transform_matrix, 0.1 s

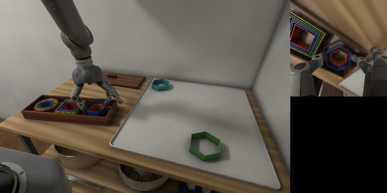R 529 83 60, 0 -4 -100, 58 -81 3, 76, tips 0 -50 176, 30 102 173, 0 49 178, -30 103 172. Base. Camera 15 -272 458, 82 21 -53, 24 -97 -2
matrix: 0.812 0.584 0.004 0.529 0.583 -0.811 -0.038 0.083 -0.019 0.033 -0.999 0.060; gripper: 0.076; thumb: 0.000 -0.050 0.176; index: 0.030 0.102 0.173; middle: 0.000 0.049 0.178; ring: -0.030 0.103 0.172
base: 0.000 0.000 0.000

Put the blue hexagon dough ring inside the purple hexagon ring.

matrix: 0.812 0.584 0.005 0.529 0.583 -0.811 -0.037 0.083 -0.018 0.033 -0.999 0.049; gripper: 0.061; thumb: 0.000 -0.046 0.176; middle: 0.000 0.043 0.178; ring: -0.030 0.103 0.173
